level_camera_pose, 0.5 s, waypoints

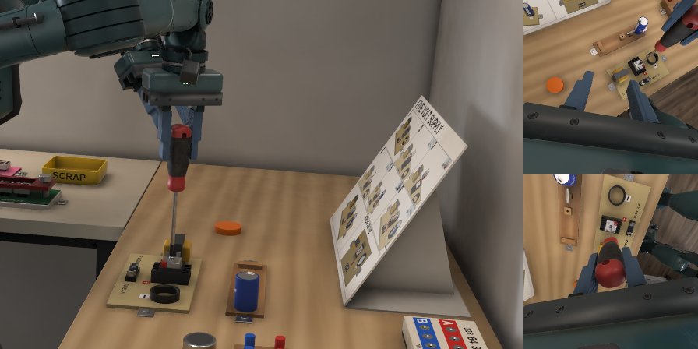R -102 313 1268, -1 100 1, -91 -1 -41, 32. L -126 298 1428, 49 76 -43, -66 0 -75, 50. Base. Camera 1346, 2 26 97, 100 -7 0
R475578567499600501409499459032 L468574607549576457434500425050 B500500500

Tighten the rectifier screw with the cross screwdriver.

R474578567499600500504500400020
